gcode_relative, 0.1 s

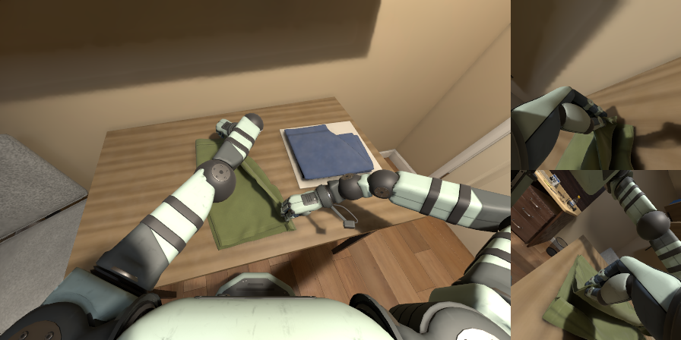R 335 -96 850, -7 41 -91, -15 90 42, 0, tips 10 32 104, 18 41 105, 2 41 106, -11 38 102. L 705 122 842, 38 17 -91, -54 -76 -37, 0, tips 8 -33 104, 18 -40 105, 3 -44 107, -10 -37 102. Base. Head 0 55. Camera 127 -2 1402, 57 0 -82, 0 -100 0

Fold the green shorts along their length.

T1 G91 G1 X0.0 Y-1.6 Z-2.8 A1.0 B0.0 C0.0 S0.0
T2 G91 G1 X-1.1 Y-1.7 Z-2.0 A0.5 B0.0 C-0.5 S0.0
